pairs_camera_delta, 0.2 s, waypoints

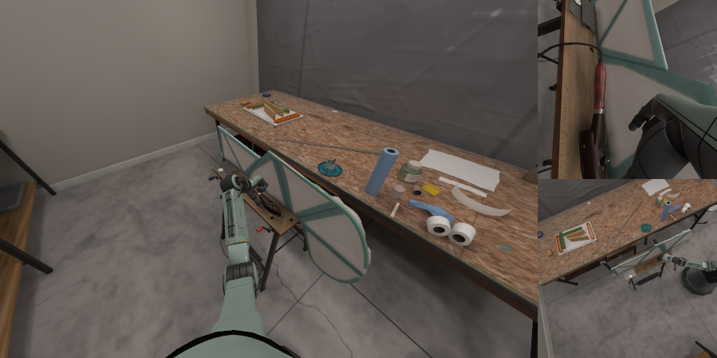R -34 88 951, 51 64 57, 12 -71 69, 67, tips 19 -3 149, 20 113 150, 8 53 90, -13 49 80. Base. Head -31 40. Camera 1558, 0 -76 -65

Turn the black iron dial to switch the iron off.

position x=+6 y=+3 z=+6 rotation rx=+0.1 ry=+0.0 rz=+0.0 grip=-5 thumb thumb_x=+0 thumb_y=+4 thumb_z=+0 index index_x=+0 index_y=-5 index_z=+0 middle middle_x=+0 middle_y=+0 middle_z=+0 ring ring_x=+0 ring_y=+0 ring_z=+0 | base forward=+0 left=+0 turn_left=+0.0 | head pan=-0.1 tilt=+0.0
